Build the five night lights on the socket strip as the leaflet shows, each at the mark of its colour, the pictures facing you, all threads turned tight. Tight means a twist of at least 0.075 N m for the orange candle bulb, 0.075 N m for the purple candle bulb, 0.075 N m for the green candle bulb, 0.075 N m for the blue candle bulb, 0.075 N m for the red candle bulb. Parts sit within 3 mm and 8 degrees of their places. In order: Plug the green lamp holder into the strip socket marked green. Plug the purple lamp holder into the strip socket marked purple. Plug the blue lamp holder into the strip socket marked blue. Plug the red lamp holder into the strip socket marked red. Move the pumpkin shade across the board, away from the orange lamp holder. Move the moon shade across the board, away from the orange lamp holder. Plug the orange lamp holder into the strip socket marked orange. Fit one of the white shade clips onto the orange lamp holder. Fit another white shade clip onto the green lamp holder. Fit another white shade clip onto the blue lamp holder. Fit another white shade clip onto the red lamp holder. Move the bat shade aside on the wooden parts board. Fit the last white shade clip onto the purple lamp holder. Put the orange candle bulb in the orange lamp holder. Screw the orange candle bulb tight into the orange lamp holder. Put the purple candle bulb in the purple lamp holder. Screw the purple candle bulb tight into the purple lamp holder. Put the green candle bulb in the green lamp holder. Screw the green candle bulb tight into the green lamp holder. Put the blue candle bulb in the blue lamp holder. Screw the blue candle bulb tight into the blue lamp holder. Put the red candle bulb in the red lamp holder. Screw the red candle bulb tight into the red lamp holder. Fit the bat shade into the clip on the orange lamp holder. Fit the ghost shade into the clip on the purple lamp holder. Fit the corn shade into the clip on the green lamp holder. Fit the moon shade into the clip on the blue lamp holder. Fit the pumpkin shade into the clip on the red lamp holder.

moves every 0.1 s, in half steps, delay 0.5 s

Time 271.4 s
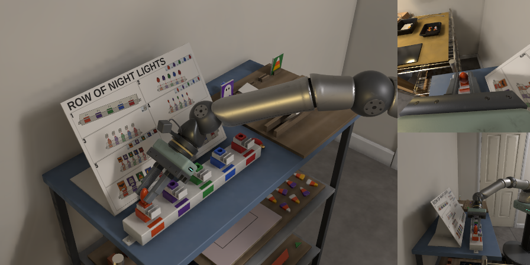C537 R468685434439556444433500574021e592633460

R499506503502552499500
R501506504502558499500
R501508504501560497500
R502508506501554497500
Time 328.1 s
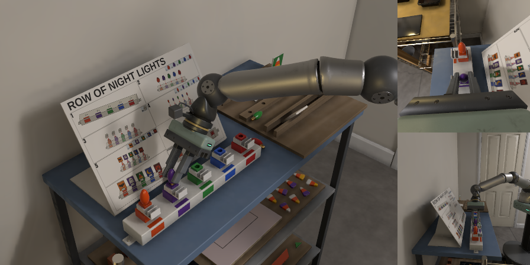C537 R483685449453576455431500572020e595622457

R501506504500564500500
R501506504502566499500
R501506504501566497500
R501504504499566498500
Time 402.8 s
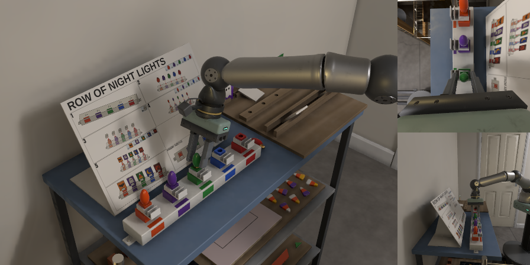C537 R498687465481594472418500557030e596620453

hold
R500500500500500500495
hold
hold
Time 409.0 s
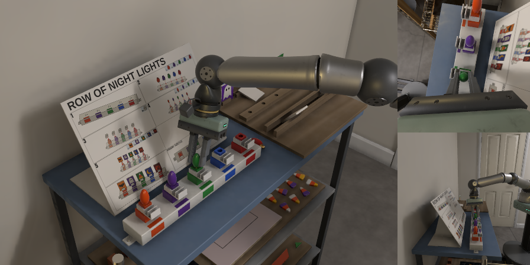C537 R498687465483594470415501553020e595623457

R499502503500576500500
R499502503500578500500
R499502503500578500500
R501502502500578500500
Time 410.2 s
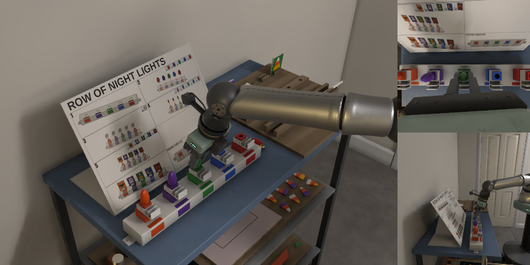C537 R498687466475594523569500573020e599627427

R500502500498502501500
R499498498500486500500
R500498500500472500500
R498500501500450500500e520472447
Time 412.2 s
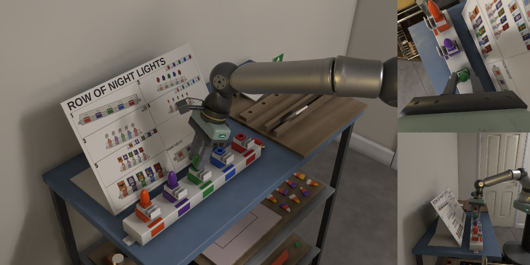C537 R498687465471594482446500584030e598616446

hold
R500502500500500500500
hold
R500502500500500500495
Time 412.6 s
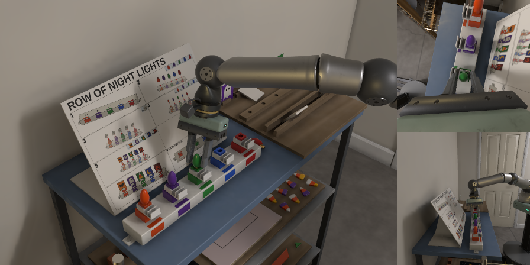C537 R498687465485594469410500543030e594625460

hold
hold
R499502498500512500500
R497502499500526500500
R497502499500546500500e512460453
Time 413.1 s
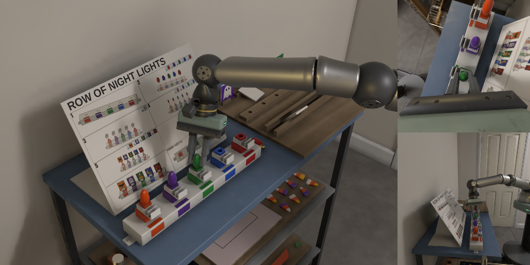C537 R498687465488594468406500535020e593628462

R496502500499562498500
R496502500502572499500
R498502501500576500500
R498502501500578500500
R499502503500580500500e511492435
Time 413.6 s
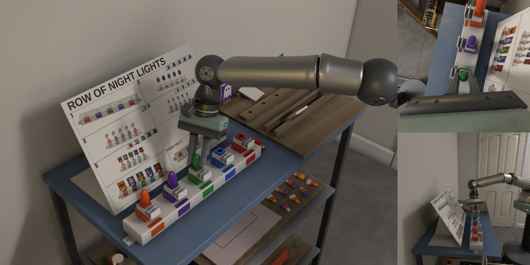C537 R498687465484594470412500548020e594625459

R499502503500578500500
R499502503502578499500
R499504503499578498500
R499504503499578498500
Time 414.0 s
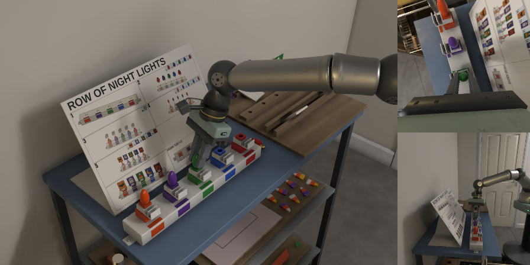C537 R498687465470594483450500587020e598616447

R499504503500578500500e493546464
R501504502502578499500
R501504502502576499500
R501504504500576500500
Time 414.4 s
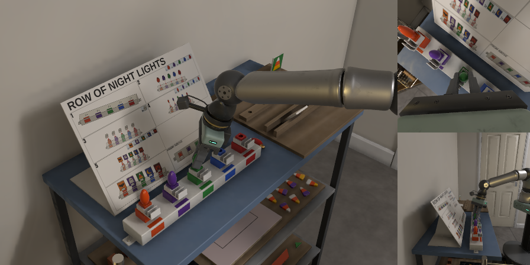C537 R498687466466594500501500600020e601615434

R501504504500574500500
R501504504500568500500
R501504502500552500500
R501504502499534498510
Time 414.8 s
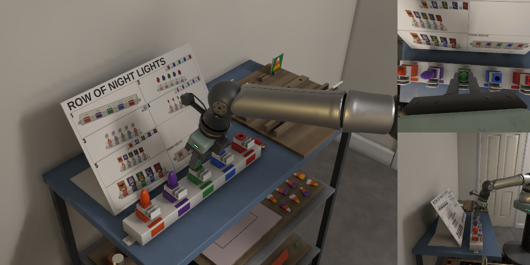C537 R498687466474594522563500578020e600624426

R501504502499516498500
hold
R499498498498488501500
R498498501498470501500
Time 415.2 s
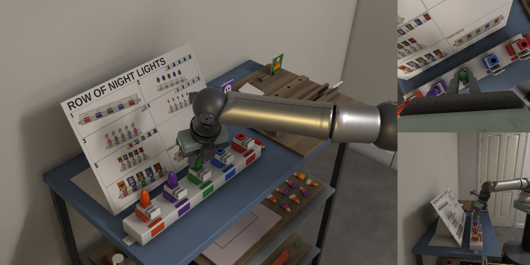C537 R498687467486594532592500539020e595634432

R497498499500448500500e521472445
R499498498500430500500
R499498498501418502500
R499498498501414502500
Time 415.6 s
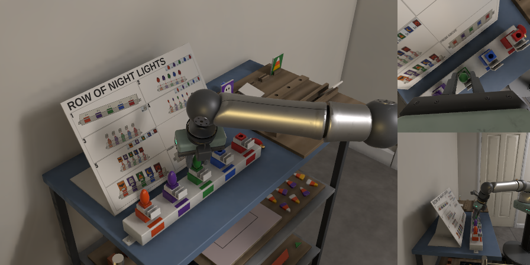C537 R498688467492594533597500524030e593637439

R499500498502412499500e514450508
R499500498502412499500
R499500498500412500500
R499500498500412500500e496472551
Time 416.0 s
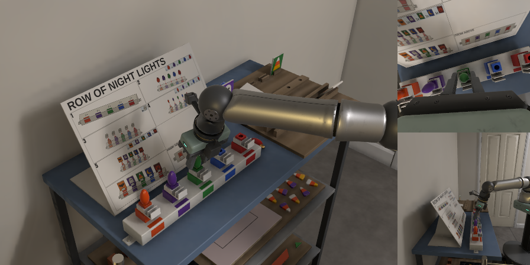C537 R498687467478594525577500564030e597631429

R499500498500410500500
R500500496500410500500
R501498497500412500500
R501500497498412501500e479530566
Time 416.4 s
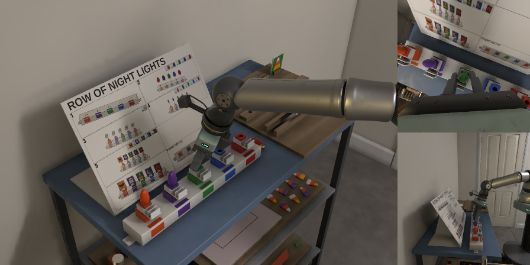C537 R498687466467594507520500598030e601619429

R502500499498416501500
R502500499500422500500
R502500499500440500500
R503502501500462500486
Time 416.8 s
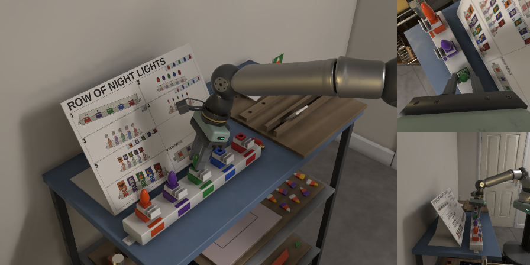C537 R498688466469594487461500592030e599614442

R502500499500482500500
hold
hold
hold
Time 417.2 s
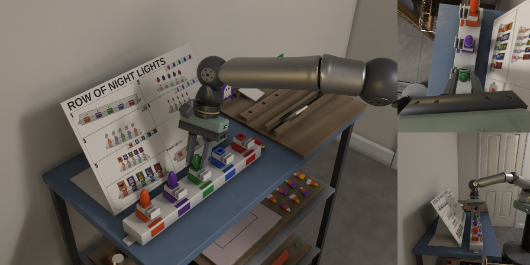C537 R498687465484594470411500546030e595623457

R500500500498500501495
hold
hold
R499500498499512498500
R499498498499528498500
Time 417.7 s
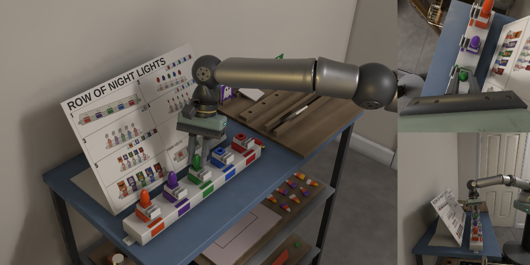C537 R498687465488594468406500535020e593629462

R497498499500546500500
R497498499500562500500e518450441
R497498499500572500500
R498500501500576500500
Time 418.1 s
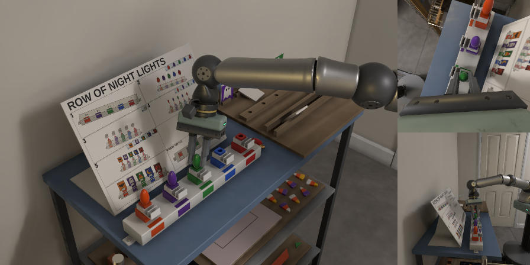C537 R498687465488594468407500536020e593629462

R498500501500578500500
R498500501500578500500
R499500503500578500500e509506441
R499500503499578498500
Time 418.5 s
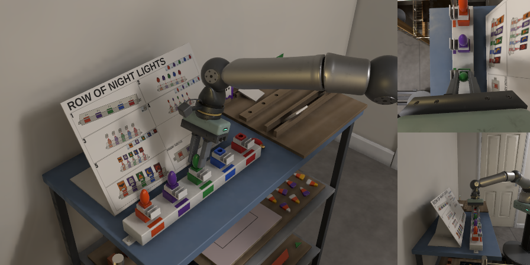C537 R498687465477594475428500569020e596620453

R499500503499578498500
R501500502500578500500
R501500502500578500500
R501500502500578500500e489550476
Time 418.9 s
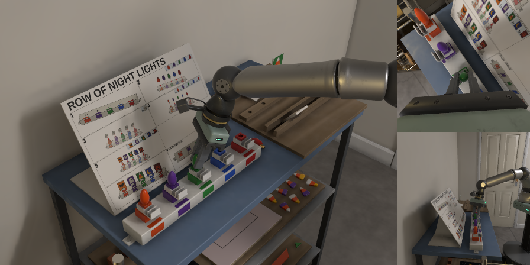C537 R498687466467594493479500598020e600614440

R501500504500578500500
R501500502500578500500
R501500502500576500500
R503500501500570500500
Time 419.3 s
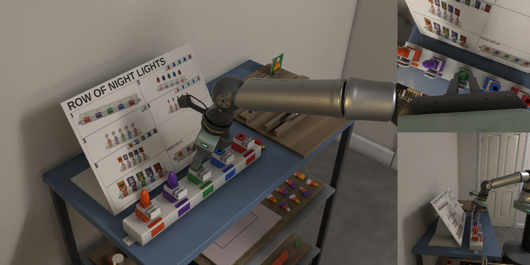C537 R498688466468594510530500595020e601619430

R503500501500554500500
R503500501500536500500
R501500502498520501500
hold
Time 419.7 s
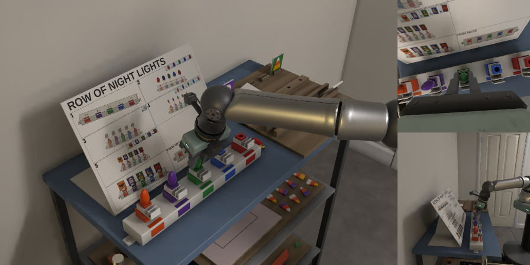C537 R498687467481594528582500557021e598629428

hold
hold
R500500500500500500511
hold
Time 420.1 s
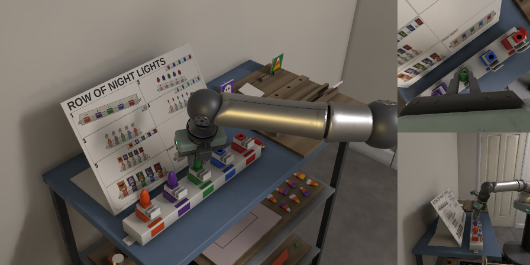C537 R498687467492594533596499527021e593637438

hold
hold
hold
hold
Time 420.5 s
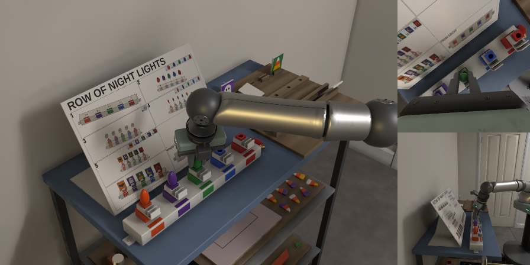C537 R498687467492594533597499524023e593637440

R501494497
R502484495
R502470493
R502458493
R507446502501496502500
R510436513500490504500
R513436534500482504500e525448465
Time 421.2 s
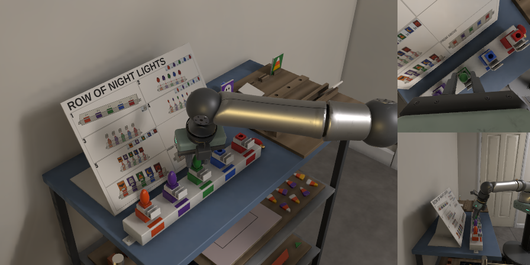C537 R498687467492594533597499524031e593637440

R519442559500474504504e524444469
R523448581498470507500e528438478
R527456597499470509504
R528470605501470508500
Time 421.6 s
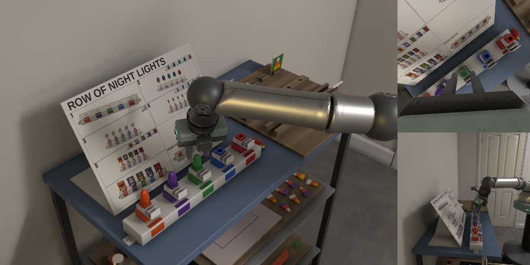C537 R499678466491594533597500525031e594632439

R529478607503472507500
R529482609504472509500e514456535
R530486611504474509505e511462545
R530492611504474509500e509466557
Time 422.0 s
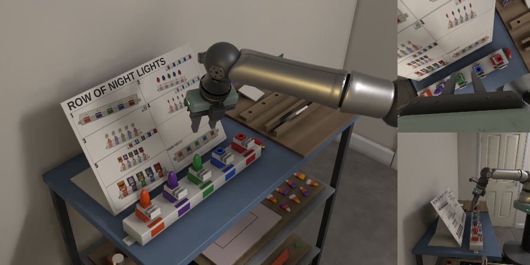C537 R502666475483594530592504540035e599619433

R528496611505474509500e509468563
R528500611505474509500e508474570
R529504609505474509505e508480576
R529512609506474510500e508488581
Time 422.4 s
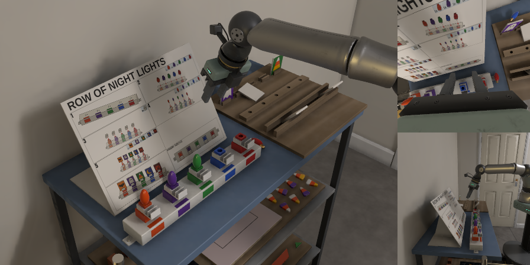C537 R508660499471592525580509559039e604607438

R527514609507474512500e509494584
R527522608507472512500e509502591
R524528606509472512506e508512593
R523538603511472513500
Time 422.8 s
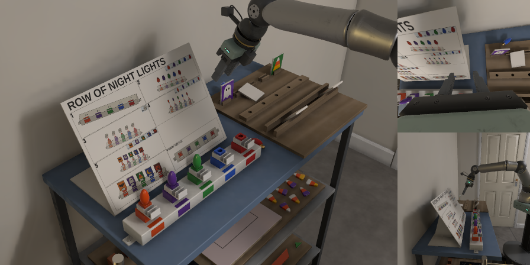C537 R516658526458589520564513576044e605601452

R518548596511472513503
R514556587510472515500
R508566576512472515500
R502574559512476515500e504558571
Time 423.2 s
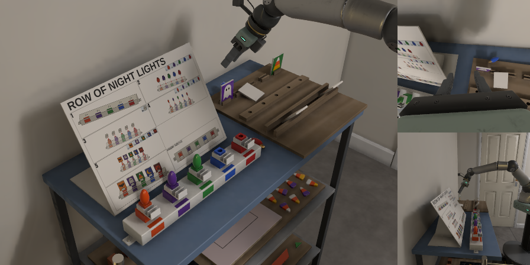C537 R521661548449584516548513587049e607599471

R493578542510478513500e503562559
R488572524508484510500e500556545
R487560516507490508500e498546529
R487542505504494505500e496534517
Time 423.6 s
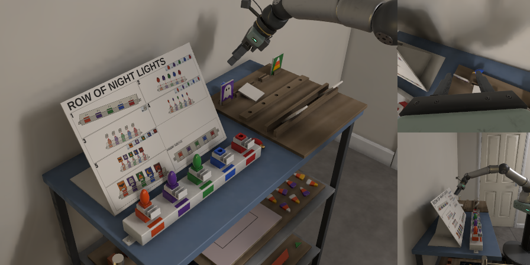C537 R526672572437577508524509597058e610606492

R493528503501496502500e500522511
R496512500501498502500e499510503
hold
hold
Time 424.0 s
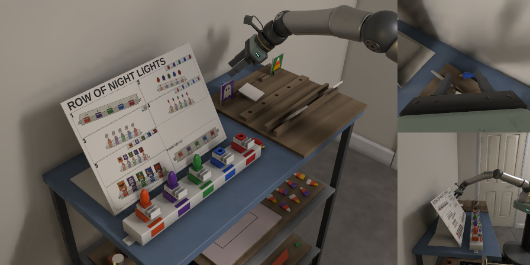C537 R525687582430571503509504600058e611619506

R500500500
hold
hold
hold
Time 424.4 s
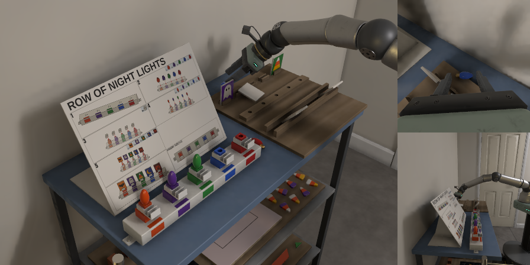C537 R523695583427568502504501600058e610625509

R496506501
R494514500
R489524500500502500500
R487530501
R486530501
R488526502
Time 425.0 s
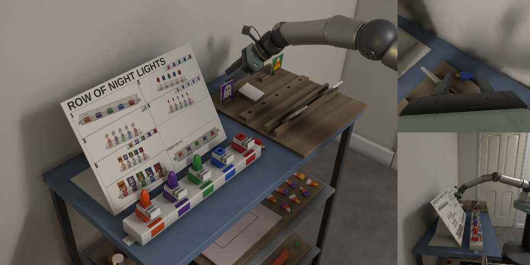C537 R523695583427568502504501600058e610625509

R492518501
R496508501
R500504500
hold
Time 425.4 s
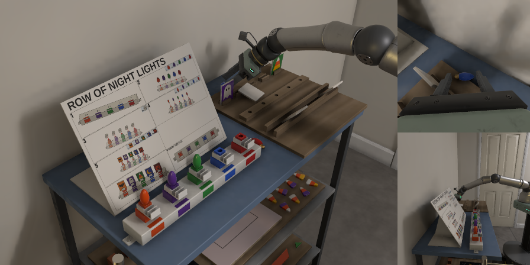C537 R520701583427568503505501600058e609629510

hold
R500498500500500500489
hold
R500500500
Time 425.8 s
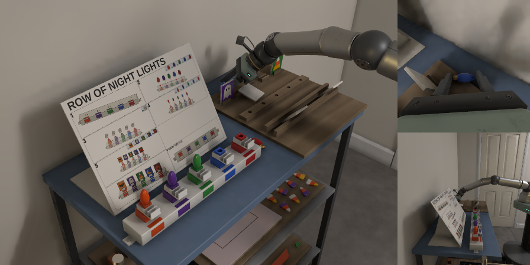C537 R519704584427568503505501600058e609633511

hold
hold
hold
hold
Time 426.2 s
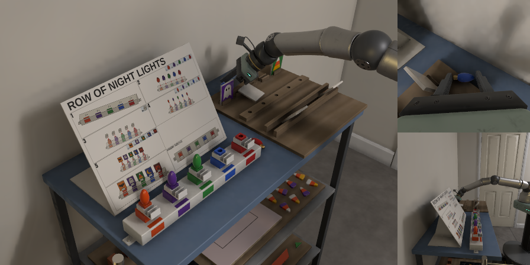C537 R519704583427568503505501600051e609633511

hold
R501492502
R503482503
R506470504499502498500
R508460503499502496500
R511450502495504493500
R514444499491508488500
R517444489489512483500
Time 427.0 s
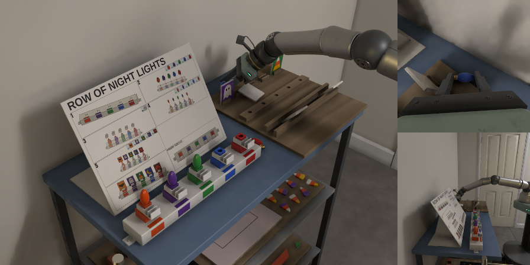C537 R519703584427568503505501600051e609633511

R521452477486514480500
R526460466485516478500e489468459
R528470457486518475500
R527480447486518475500
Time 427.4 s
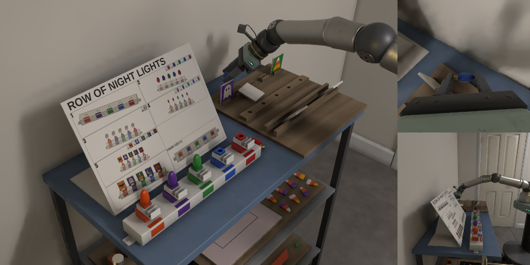C537 R521695584429570503507503600051e610627510

R529490442486518475500
R531500436488518475500
R531508430488520475500
R535518424489524472500
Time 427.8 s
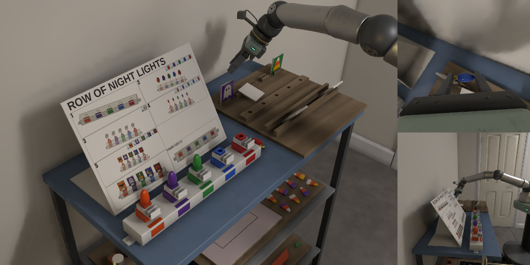C537 R526683579442581503521512597051e609619504

R536530417488526470500e479494424
R539544412490526468500e475508426
R538558416491528465500e477520430
R535564429492526469500e476530445
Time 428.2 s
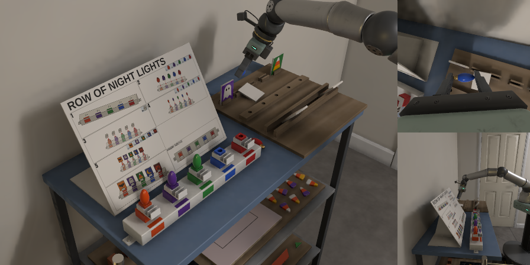C537 R533681565458591501537516592051e606612491

R527562442494522474500
R518550463497516482500
R509534479498508488500
R503518492498504494500
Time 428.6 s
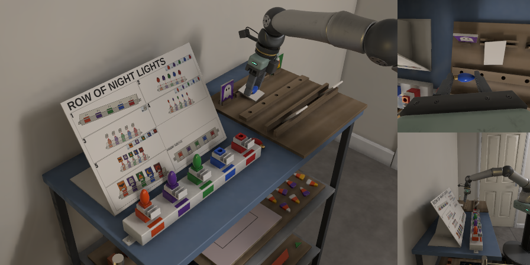C537 R541689547480598500558512581051e602610475

R501506497
hold
hold
hold
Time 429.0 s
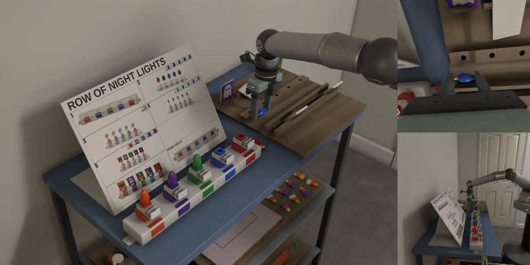C537 R546701537497600499571503571051e598616466

R500504500
R500510500501498502500
R500512500
R500512500
R498510501
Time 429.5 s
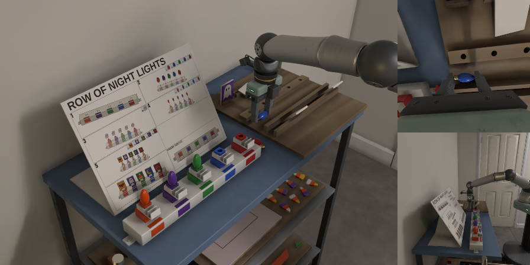C537 R547702536498600498572503570051e597618466

R498508501498500501500
hold
hold
R500502500500500500510
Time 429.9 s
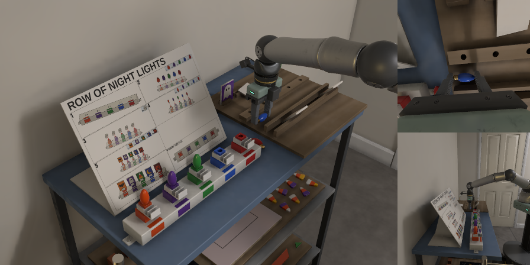C537 R547704536497600498571503570051e597618466

R500502500500500500509
hold
hold
R500496500
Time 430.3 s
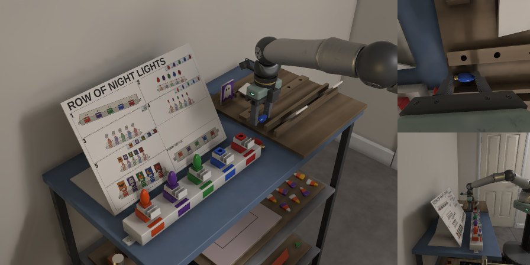C537 R547705536497600498571504570051e597618466

R500490500
R500480500501496502500
R503472501498488505500
R503468501495478508497
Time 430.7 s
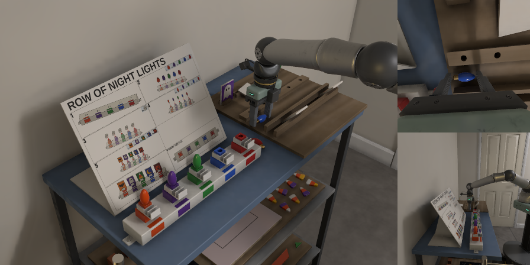C537 R547705536497600498571504571060e597619466

R501472502492468512500e514472520
R501478502488458518496e518472530
R503486503488448524500e522470539
R506490504489444528496e524472544
